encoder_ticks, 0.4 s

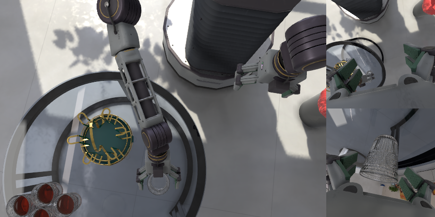R joints 53 25 -63 61 -142 41 -151, 821 -179 527, 66 13 -74, -20 98 0, 112. L joints 101 31 -89 103 -79 94 -107, 506 41 829, 0 0 -100, 0 100 0, 112. Torso joints 94. Camera 738 -178 1450, -20 -3 -98, -16 99 0
2650,2338,1326,2739,429,2518,328,112,3199,2404,1030,3225,1144,3116,827,112,94

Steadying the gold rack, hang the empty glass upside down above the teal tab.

2651,2337,1327,2739,427,2521,332,60,3199,2404,1030,3225,1144,3116,826,112,94
